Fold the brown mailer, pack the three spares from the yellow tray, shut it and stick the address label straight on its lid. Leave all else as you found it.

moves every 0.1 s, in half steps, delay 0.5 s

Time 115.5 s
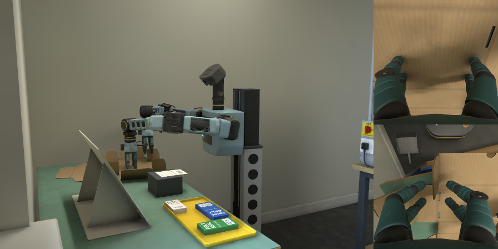C508 R442602714500600500523500403034t519475631i519526631m481526631r481474631e461554787 L425614671500600500523500403112t519567631i519434631m481434631r481567630e484552622

Rt500505500i500495500m500495500r500505500
Ri500495500m500495500r500505500 Lt500497501m500500499
Rt500505500i500495500m500495500r500505500 Lr500497501
Rt500505500i500495500m500495500r500505500 Lr500496502
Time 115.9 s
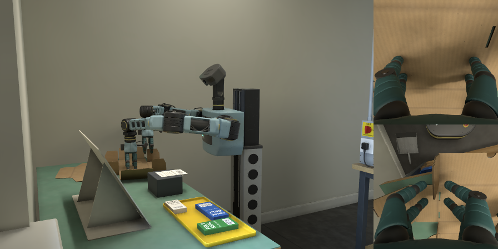C508 R442602714500600500523500403027t519478631i519522631m481523631r481478631e460554787 L425614671500600500523500403112t519567631i519434631m481434631r481567631e484552622

Rt500505500i500495500m500495500r500505500
Rt500505500i500495500m500495500r500505500
Rt500505500i500495500m500495500r500505500
Rt500505500i500495500m500495500r500505500 Lm500500501
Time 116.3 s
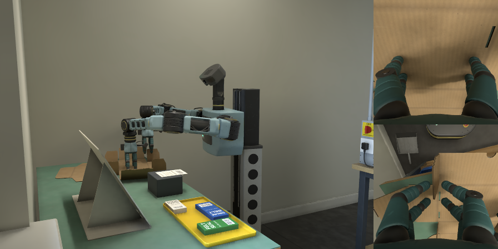C508 R442602714500600500523500403016t519484631i519516631m481517631r481484631e460554787 L425614671500600500523500403112t519567631i519434631m481434631r481567630e484552622

Rt500505500i500495500m500495500r500505500 Lt500497501i500499499
R494498500t500500499i500499500m500495500r500505500 Lr500495502
R486496496t500506497i500490495m500491496r500509496 Lt500497502
R470492490t500518489i500472482m500474483r500526483
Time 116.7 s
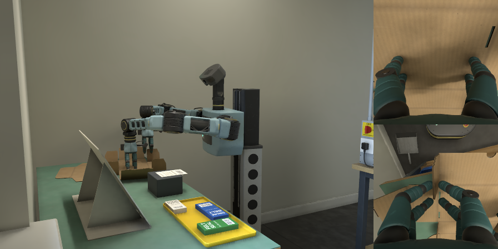C508 R442602714500600500523500403005t519490631i519511631m481511631r481489631e460554787 L425614671500600500523500403112t519567631i519434631m481434630r481567631e484552623

R450490484t500529480i500460467m500462467r500538467 Lt500496502
R431498478t500530478i500458463m500460463r500540463 Li500499500
R420510473t500529479m500461464e484498454
R420526473t500528480 Li500501501
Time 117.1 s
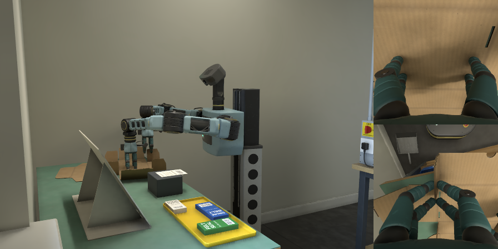C508 R442601714500600500523500403001t519492631i519509632m481507631r481493631e460554787 L425614671500600500523500403112t519566631i519434631m481434631r481567631e484552623

R426544474 Lm500502501
R442554478t500527481 Lt500499500i500503502
R460554486 Lt501500500i500504502m500503502
R480544492 Lt501500499m500504502
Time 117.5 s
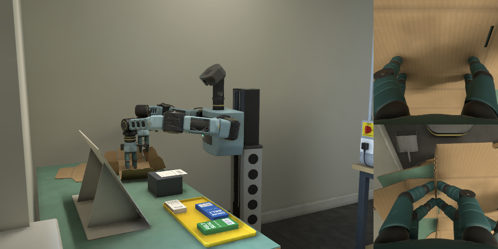C508 R433600711501600500523500403000t519495629i519507630m481505630r481496630e458554781 L425614672500600499524499403112t519565632i519432630m481433631r481566631e483551623

Lt501501499i500505502
Li500506502m500505502
Lt500502500
Li500506502m500505502
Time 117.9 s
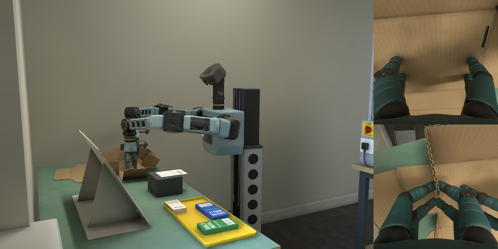C508 R422605707502600500523500403000t518496628i519508631m481505630r481496630e456555774 L425614671500600499523499403112t518564632i519431630m481432630r481565631e483551623

Li500507502m500506502
Rt501514492i500475485m500477485r500523485
Rt500499500i500499500m500501500r500501500 Lt501502499
R504510502t500498500i500502500m500502500r500498500 Lr500496501
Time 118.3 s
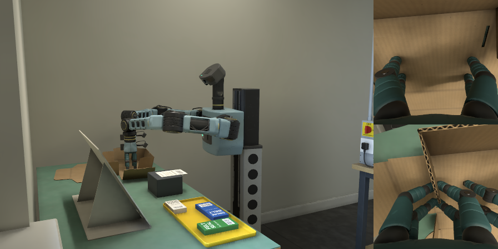C508 R419608706501600500523499403000t518496628i519508631m481505630r481496630e456556773 L425614672500600500523500403112t519565631i519432630m481432631r481566631e484551623

R500504500t500496501i500503500m500504500r500496500 Li500507503
R483492495t500489501i500510500m500510500r500488500 Lm500506501
R458478491t501473501i500523499m500523500r500476500
R436474487t501476502i500521500m500523501r500477501 Li500507503
R426478486r500483500 Lm500505502r500495502
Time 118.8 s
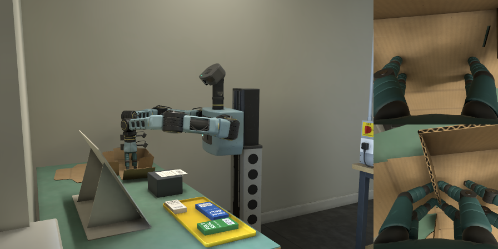C508 R420608706501600500523500403000t518494628i519510631m481507631r481494631e456557773 L425614672500600500523500403112t518566631i519433630m481433631r481567631e484551623

R424486486r500491500
R428492485i500502500
R434496488 Lr500494503
R440500488 Li500508503
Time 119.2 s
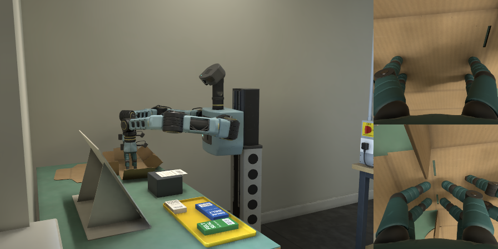C508 R414606706500600500523500403037t518473630i519527631m481524631r481476631e455555769 L425614672500600500523500403112t519566631i519433631m481434630r481567630e484551623

R456500491
R476502495 Lm500505503
Lr500493502
hold
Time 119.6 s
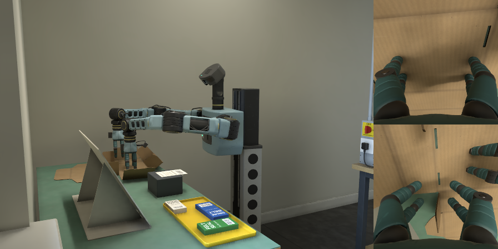C508 R401604704501600500523500403049t519468631i519533631m481532631r481468631e454555757 L425614672500600500523500403112t519566631i519433631m481434631r481567631e484551623

R501500498 Lm500506502
hold
hold
Rm500487500r500512500 Li500508503
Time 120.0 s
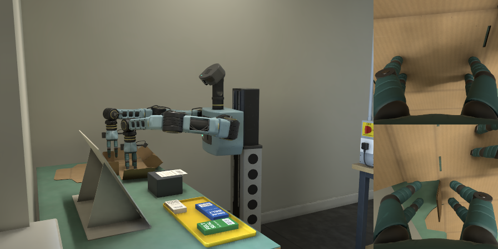C508 R395604703500600500523500403049t519468631i519533631m481532631r481467631e455555750 L425614672500600500523500403112t519566631i519433631m481434631r481567631e484551623

Rm500481496r500518496
Rm500481496r500519496
Rm500482494r500518494
Rm500482492r500517493 Li500509503r500493503
Rm500484493r500516494
Rm500485493r500514494
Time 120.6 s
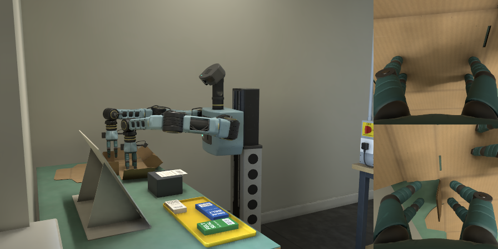C508 R395604702500600500523500403049t519468631i519533631m481524631r481475631e455555749 L425614672500600500523500403112t519566631i519433631m481434631r481567631e484551623

Rm500485491r500515492 Lt500501500i500509502
Rm500484490r500515491 Lr500492502
hold
Rr500515491
